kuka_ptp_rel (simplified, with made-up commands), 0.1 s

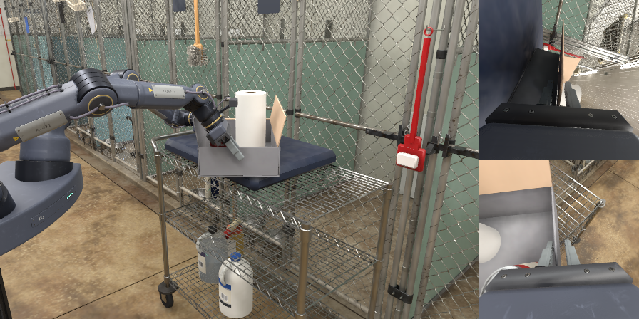R joints -38 84 15 31 -61 57 -122, 657 234 1000, 60 5 -80, 7 -100 -1, 22. L joints 63 61 -2 47 92 83 -27, 535 658 1015, 95 -31 7, -1 20 98, 22. Torso joints 573. Camera 758 -886 1371, -9 94 -33, 100 9 0

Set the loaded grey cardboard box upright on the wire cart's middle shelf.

R: PTP_REL {A1 0.02, A2 -0.03, A3 0.00, A4 0.06, A5 0.00, A6 -0.02, A7 0.02}
R: GRIP(0.1)
L: PTP_REL {A1 -0.01, A2 -0.04, A3 0.00, A4 0.07, A5 0.00, A6 -0.01, A7 -0.04}
L: GRIP(0.0)
